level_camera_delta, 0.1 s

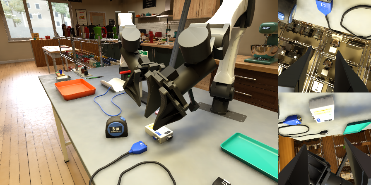R 27 221 488, 45 65 -61, 80 1 60, 72. L 33 216 353, -77 60 -20, 37 16 -92, 48. Camera 330, 0 37 93, 100 1 0

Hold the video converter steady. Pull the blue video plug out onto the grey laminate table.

done
